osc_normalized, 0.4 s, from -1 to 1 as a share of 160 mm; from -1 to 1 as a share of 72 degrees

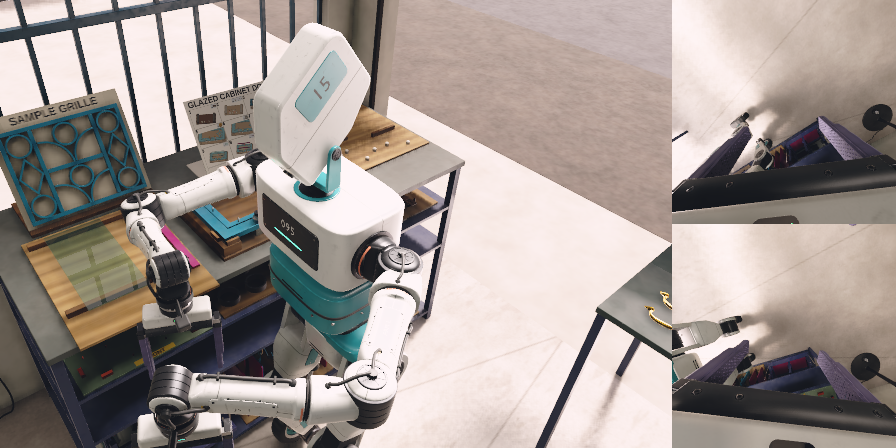R 434 28 127, 4 7 -100, 91 -42 0, 127. L 537 234 128, -4 -8 -100, 89 -45 0, 127. Base. Camera 718 799 1123, -52 -59 -61, -77 64 4

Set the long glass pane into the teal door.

[0.000, 0.000, 0.000, 0.000, 0.000, 0.000, -0.99, 0.000, 0.000, 0.000, 0.000, 0.000, 0.000, -0.98, 0.478, -0.001, -0.003]
